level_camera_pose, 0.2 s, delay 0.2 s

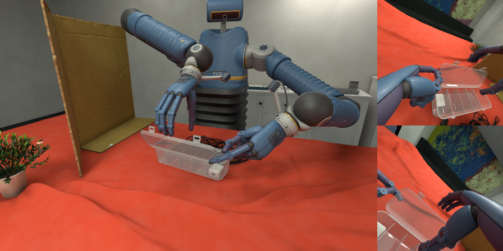R -27 207 566, -11 98 -18, -51 -21 -83, 98, tips 15 -15 141, 23 98 142, 6 98 142, -10 99 137. L 100 253 545, -70 42 57, 46 -34 82, 0, tips 35 -90 107, 30 -119 142, 6 -31 68, -9 -28 62. Camera 357, -1 33 94, 100 3 0
R493552391489598482449479417098t500500500i500500500m500500500r500500500 L525563386430542557546466582000t500500500i500500500m500500500r500500500

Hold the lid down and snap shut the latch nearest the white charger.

R494552392489598482449479417098 L530558392430544557546467582000t501500500
